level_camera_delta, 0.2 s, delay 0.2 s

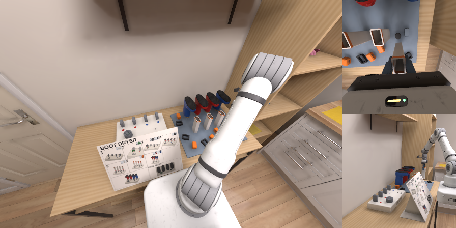R 454 598 559, 0 100 1, 96 0 29, 30. Base. Head -17 47. Camera 792, 0 73 68, 100 0 0

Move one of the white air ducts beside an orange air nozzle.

R472503422499500500496 B500500500
